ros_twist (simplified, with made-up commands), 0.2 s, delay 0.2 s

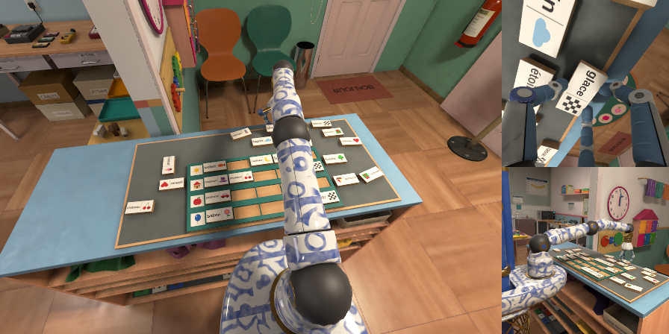R 714 -100 30, 3 0 -100, 100 -8 3, 46, tips 0 -36 147, 23 17 145, -23 17 145. Base. Camera 14 138 664, 61 -11 -79, -18 -98 0

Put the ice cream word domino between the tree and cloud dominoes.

twist: {linear: {x: -0.054, y: -0.014, z: 0.080}, angular: {x: 0.00, y: 0.00, z: 0.00}}
gripper: {position: 0.031}
thumb: {thumb_x: 0.000, thumb_y: 0.000, thumb_z: 0.000}
index: {index_x: 0.000, index_y: 0.000, index_z: 0.000}
middle: {middle_x: 0.000, middle_y: 0.000, middle_z: 0.000}
cmd_vel: {linear: {x: 0.000, y: 0.000}, angular: {z: 0.00}}
